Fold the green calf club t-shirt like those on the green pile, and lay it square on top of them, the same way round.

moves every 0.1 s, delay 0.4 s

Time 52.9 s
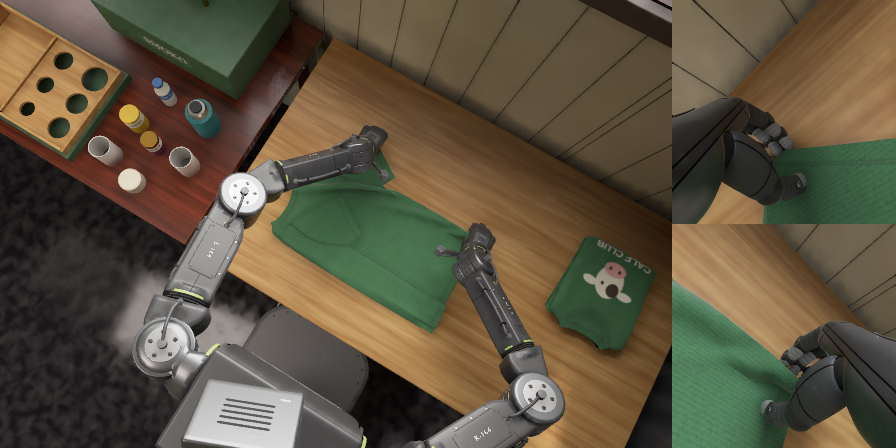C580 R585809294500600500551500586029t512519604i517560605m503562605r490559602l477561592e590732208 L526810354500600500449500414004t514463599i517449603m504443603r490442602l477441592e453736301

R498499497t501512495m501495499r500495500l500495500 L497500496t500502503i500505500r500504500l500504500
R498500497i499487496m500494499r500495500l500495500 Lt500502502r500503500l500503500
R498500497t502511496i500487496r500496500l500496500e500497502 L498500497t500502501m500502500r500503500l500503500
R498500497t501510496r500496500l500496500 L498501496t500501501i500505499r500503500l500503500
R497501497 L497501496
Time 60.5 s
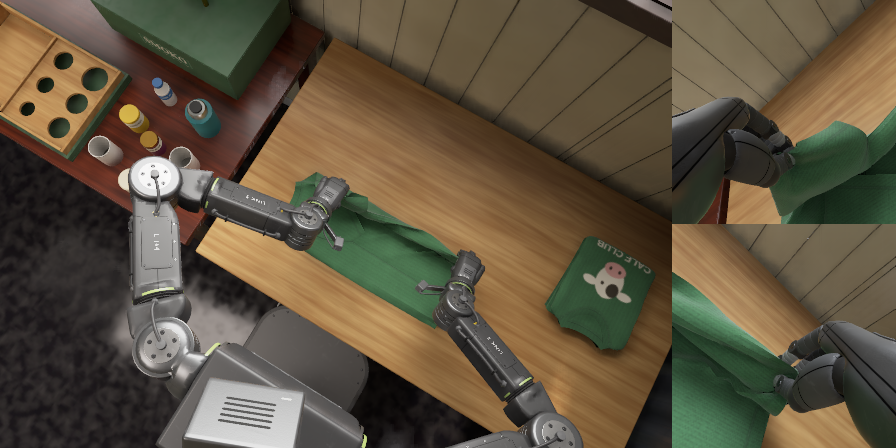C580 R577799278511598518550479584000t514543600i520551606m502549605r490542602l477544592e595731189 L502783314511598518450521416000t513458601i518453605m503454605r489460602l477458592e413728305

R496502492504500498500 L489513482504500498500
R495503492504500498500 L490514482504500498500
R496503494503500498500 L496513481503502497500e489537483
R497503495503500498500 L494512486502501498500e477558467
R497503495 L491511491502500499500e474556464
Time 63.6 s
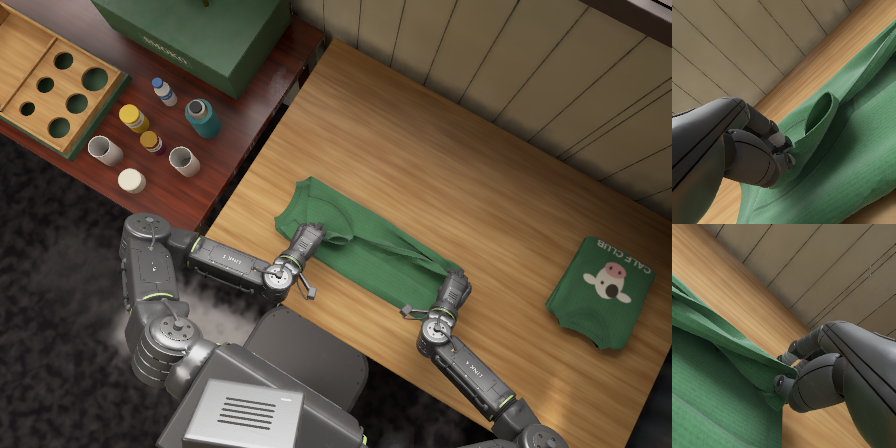C580 R572805269519593531547464580000t513543600i519552606m502549605r490544602l477545592e593738183 L490803295518593531452536420000t512458601i517453605m503454605r489458602l477457592e399759283

R496499493497500502500t500499500i500501500m500501500r500502500l500503500 L496499494497500501500t500502500i500498500m500498500r500498500l500496500e497504494
R496499494497500502500t500496500i500507501m500506500r500507500l500508500 L496499494497500501500t500505500i500493500m500494500r500493500l500492500
R495500494497500502500t500499500i500502500m500502500r500503500l500503500 L496499494497500502500t500501500i500498500m500498500r500497500l500497500
R495500494497499501500t500493500i500507500m500507500r500507500l500507500 L496499493t500506500i500494500m500493500r500493500l500493500
R496500493497500501500t500499500i500501500m500501500r500501500l500501500 L496499493497500502500t500502500i500499500m500498500r500498500l500498500
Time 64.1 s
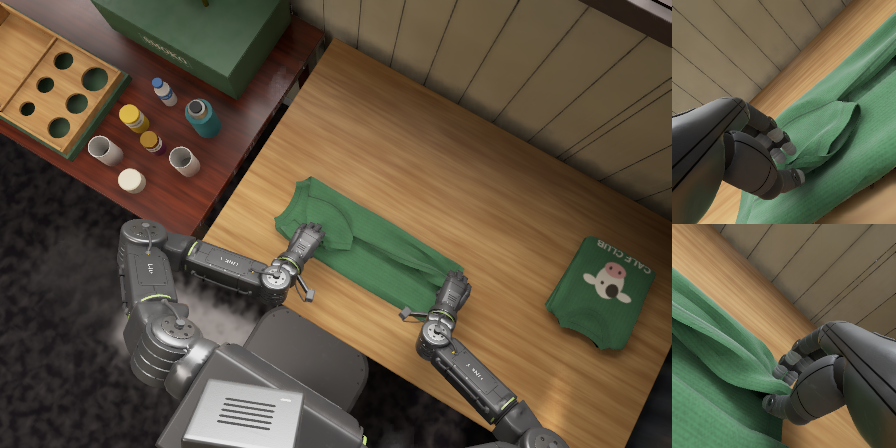C580 R570805267516595527549469582021t513522605i518555605m503556605r490556602l477557592e594737181 L489803292516595527451531418019t512477605i518445605m503445605r489446602l477444592e397761281

R496499493497500501500t500494500i500506500m500506500r500506500l500506500 L496499493497500502500t500507500i500494500m500494500r500494500l500494500e498502496
R496499493497500502500t500499500i500501500m500501500r500501500l500501500 L496499494497500502500t500502500i500499500m500499500r500499500l500499500e497505492
R496499493497500502500t500493500i500507500m500507500r500507500l501506500 L496499494t500506500i500494500m500494500r500494500l500494500e496508488
R495499493497500502500t500499500i500501500m500501500r500501500l500501500 L496499494498500501500t500501500i500498500m500499500r500499500l500499500e495511485
R495499492t500494500i500505500m500505500r500505500l500505500e502496500 L496499493498500501500t500506500i500493500m500494500r500494500l500494500e495512482
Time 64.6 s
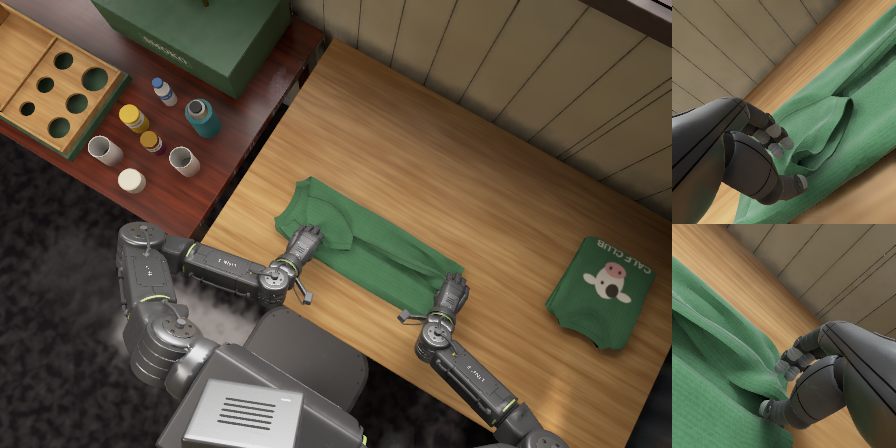C580 R569805264514596523549473583030t513518605i518561605m503561605r490561602l476563592e594737181 L487803289514596523451527417029t512481605i518440605m503440605r489439602l477438592e396761280

R495499492497500502500t500498500i500501500m500501500r500501500l500501500 L496499493497500502500t500502500i500499500m500499500r500499500l500499500e495513480
R495499492t500496500i500504500m500504500r500504500l500504500 L496499493497500502500t500505500i500496500m500496500r500495500l500496500e496513479
R495499492497500502500t500498500i500502500m500501500r500502500l500501500 L496499493t501502500i500499500m500498500r500498500l500499500e496513478
R495499492t500497500i500503500m500502500r500503500l500503500 L496499493498500501500t501503500i500497500m500497500r500497500l500497500e496513477
R495498492497500501500m500502500 L496499494498500501500e497513476
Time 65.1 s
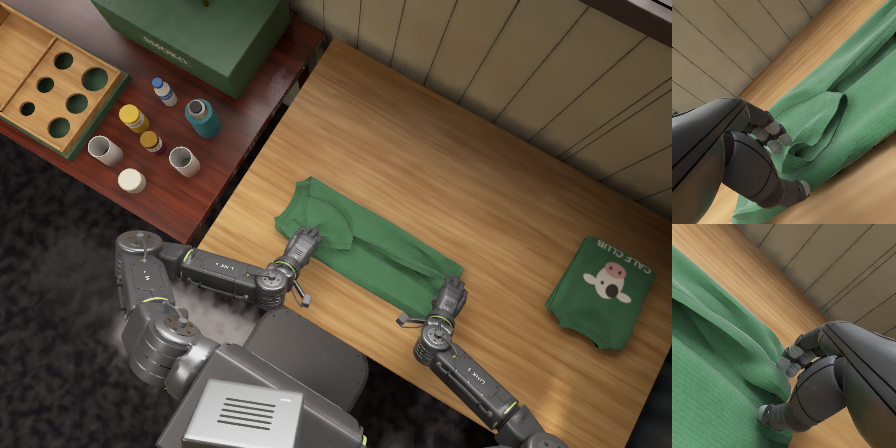C580 R567805261512597520550477584042t512512605i518567605m503567605r490567602l476569592e595735180 L486803287512597519450523416041t512487605i518433606m503434605r489433603l476431592e394765274

R495498493497500501500 L496498495498500502500t500502500i500498500m500498500r500498500e499514475
R496498494497500502500 L496498496498500502500e500514475
R497498495 L497498496498500502500e502514475
R497497495498500501500 L498498497498500501500e503514474
R497496496498500501500 L499497498498500501500e505514472
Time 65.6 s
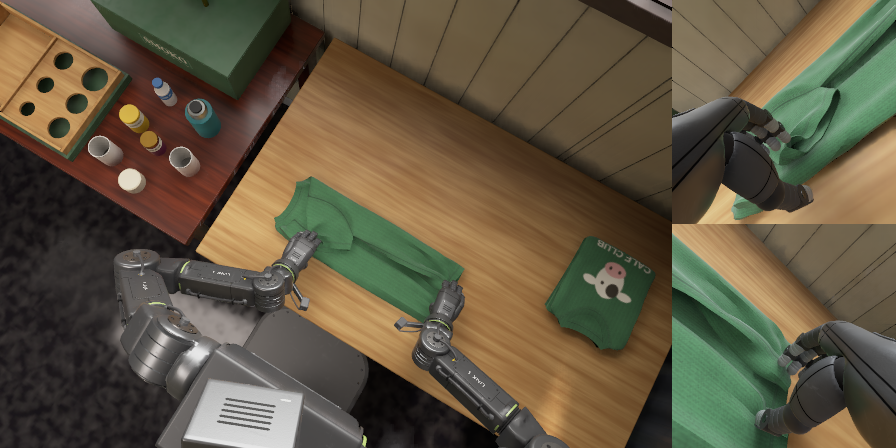C580 R565805258509598515550482585049t512509605i518570605m503570605r490571602l476573592e595734179 L485802284509598515450518415048t513491605i518430606m503430605r489430602l476428592e393770264

R497496496498500501500 L499496498e507515469
R498494497498500501500 L499495498499499501500e510516465
R498493497498500501500 L498495498499499501500e513517461
R498492497 L499494498499500501500e517517456
R498491497499500501500 L498494498498500501500e521517453
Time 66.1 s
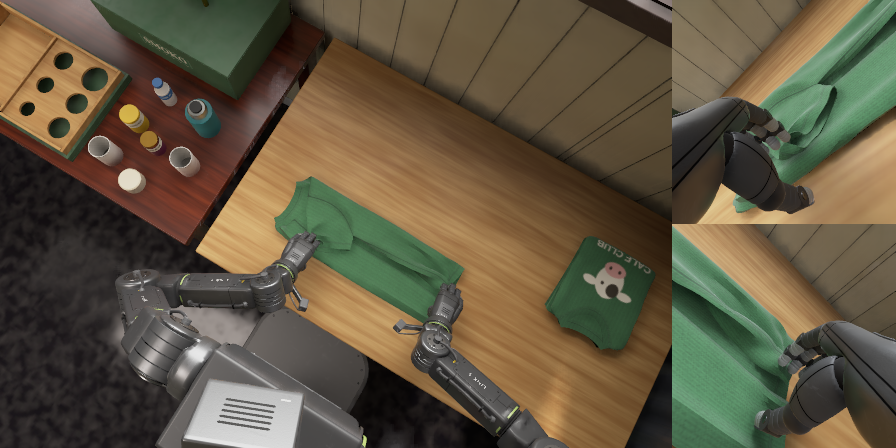C580 R564804256508599513550485585049t512509605i518570605m503570605r490571602l476573592e595733179 L484801283508599512449514415050t513492605i518430606m503429605r489429602l476428592e394776253

R498490498498500501500 L499493499e527516449
R499489498498500501500 L498493499499500501500e533513447
R499488498498500501500 L499492499499500502500e539511445
R499488499498500501500 L498493499e542507448
L498495499499499501500e532503463
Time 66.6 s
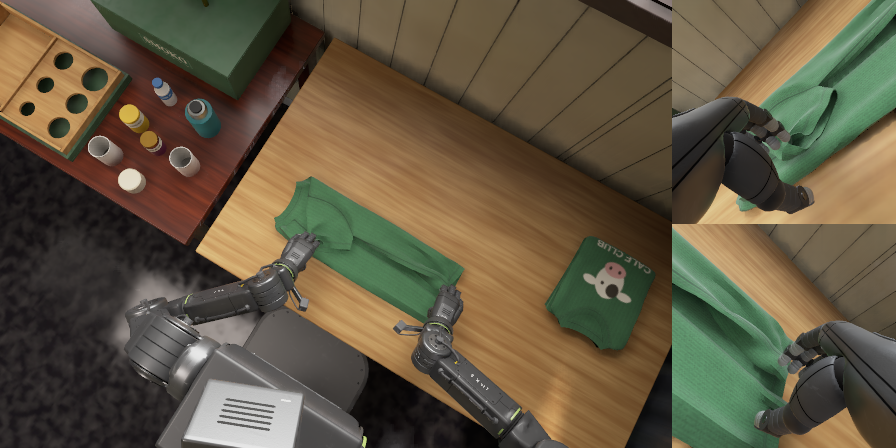C580 R563801255506599510551488585049t512509605i518570605m503570605r490571602l476573592e596731178 L484799282506599509449511415050t513492605i518430606m503429605r489429602l476428592e401783235

Le518501480
hold
hold
hold
hold
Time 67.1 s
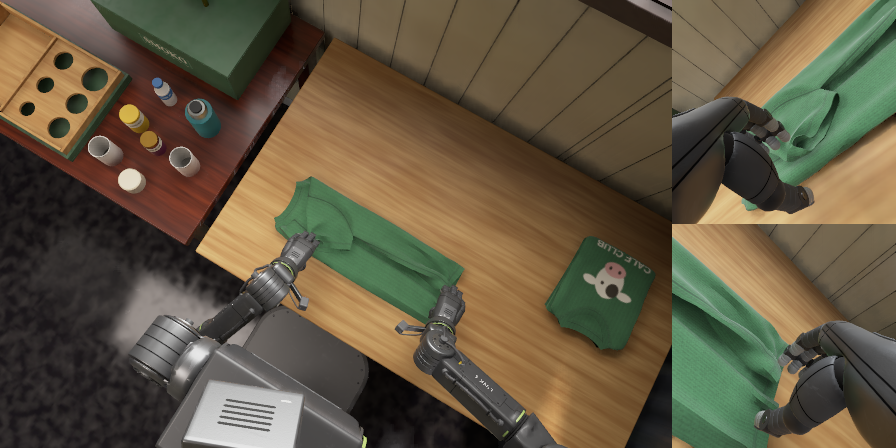C580 R563797255505600507551491586049t512509605i518570605m503570605r490571602l476573592e596729177 L483796282505600507449509414050t513492605i518430606m503429605r489429602l476428592e415786217

R499499499
hold
L503498500500501499500
L512495500501504497500e503502509
L525489499502508494500e505504519
L540483498504513491500e508505530
L553476495505519488500e511506542
